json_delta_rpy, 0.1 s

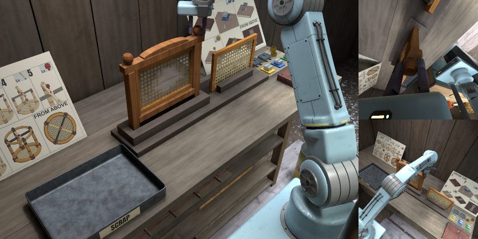R 627 -139 308, 0 1 -100, -72 -69 0, 29. Base. Camera -98 618 779, 58 -52 -63, -67 -74 0

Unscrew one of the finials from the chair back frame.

{"arm": {"grip": 0.60}}
